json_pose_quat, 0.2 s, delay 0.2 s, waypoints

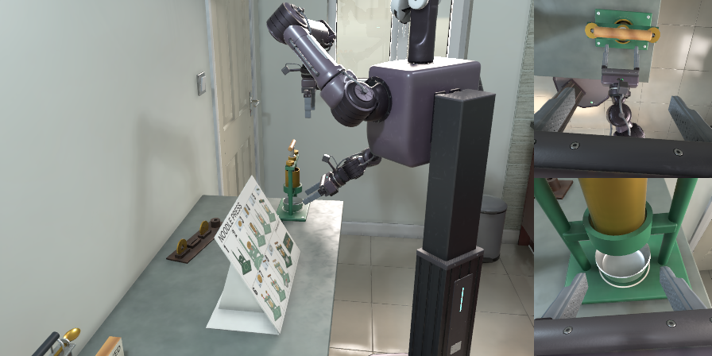R 485 83 64, 54 61 -58, 75 -66 0, 84. L 482 74 397, 0 0 -100, 73 -68 0, 110. Base. Camera -939 1109 809, 80 -48 -36, -52 -85 -3
{"right": {"position": [0.485, 0.083, 0.064], "rotation": [0.191, -0.810, -0.363, -0.420], "gripper": 0.084}, "left": {"position": [0.482, 0.074, 0.397], "rotation": [0.002, 0.918, 0.397, 0.001], "gripper": 0.110}, "base": [0.000, 0.000, 0.000]}

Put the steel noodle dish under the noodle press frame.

{"right": {"position": [0.432, 0.022, 0.119], "rotation": [0.190, -0.808, -0.366, -0.420], "gripper": 0.105}, "left": {"position": [0.482, 0.073, 0.397], "rotation": [0.002, 0.917, 0.398, 0.001]}}
